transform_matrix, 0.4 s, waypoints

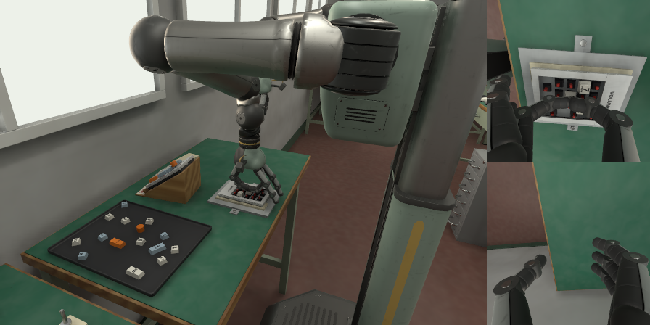R 414 -334 172, 0 0 -100, 1 100 0, 72, tips 0 -45 145, 23 44 147, 0 44 147, -23 44 147. L 314 33 33, -4 1 -100, 100 -2 -4, 0, tips 0 9 126, 23 -90 139, 0 -4 129, -23 -89 139. Base. Camera 51 759 479, 33 -85 -41, -93 -38 3
right matrix: -1.000 0.006 -0.005 0.414 0.006 1.000 -0.002 -0.334 0.005 -0.002 -1.000 0.172; gripper: 0.072; thumb: 0.000 -0.045 0.145; index: 0.023 0.044 0.147; middle: 0.000 0.044 0.147; ring: -0.023 0.044 0.147
left matrix: 0.018 0.999 -0.039 0.314 1.000 -0.018 0.006 0.033 0.005 -0.039 -0.999 0.033; gripper: 0.000; thumb: 0.000 0.009 0.126; index: 0.023 -0.090 0.139; middle: 0.000 -0.004 0.129; ring: -0.023 -0.089 0.139
base: 0.000 0.000 0.000

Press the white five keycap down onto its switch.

right matrix: -1.000 0.006 -0.005 0.415 0.006 1.000 -0.003 -0.334 0.005 -0.003 -1.000 0.172; middle: 0.000 0.045 0.146; ring: -0.023 0.045 0.148
left matrix: -0.003 0.999 -0.049 0.324 1.000 0.004 0.007 0.047 0.007 -0.049 -0.999 0.037; thumb: 0.000 0.013 0.128; index: 0.023 -0.092 0.137; middle: 0.000 -0.008 0.129; ring: -0.023 -0.092 0.137
